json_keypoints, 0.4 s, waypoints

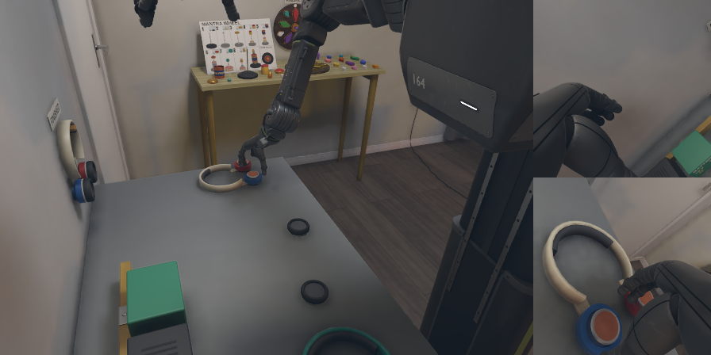R 315 -487 53, -1 0 -100, 61 -79 0, 67, tips 13 -1 105, 20 79 105, 5 79 105, -9 34 55, -18 33 50. L 474 -30 528, 0 0 -100, -100 0 0, 81, tips 13 10 103, 18 -89 104, 3 -90 105, -11 -90 102, -24 -88 86. Base. Camera 495 452 587, -20 -84 -51, -97 23 0
{"right": {"points": [316.2, -486.8, 173.0, 288.8, -452.0, 53.3, 342.1, -521.3, 52.8], "thumb": [12.5, -0.7, 104.7], "index": [20.1, 79.5, 105.4], "middle": [5.0, 79.0, 105.2], "ring": [-8.6, 33.9, 55.0], "little": [-18.1, 32.6, 50.2]}, "left": {"points": [474.0, -29.7, 647.8, 423.4, -29.6, 528.0, 524.0, -29.5, 527.7], "thumb": [12.6, 10.3, 103.3], "index": [17.7, -89.0, 104.3], "middle": [3.3, -89.5, 105.2], "ring": [-10.5, -90.1, 102.1], "little": [-23.7, -87.9, 85.7]}, "base": [0.0, 0.0, 0.000]}

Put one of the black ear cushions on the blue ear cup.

{"right": {"points": [309.2, -460.0, 200.2, 273.2, -433.9, 80.5, 343.3, -486.2, 80.0], "thumb": [12.6, -0.6, 104.8], "index": [20.1, 79.7, 105.4], "middle": [4.9, 79.7, 105.2], "ring": [-8.7, 33.9, 55.2], "little": [-17.9, 32.6, 50.2]}, "left": {"points": [473.6, -29.8, 647.9, 423.1, -29.8, 528.0, 523.7, -29.6, 527.9]}, "base": [0.0, -0.1, 0.000]}
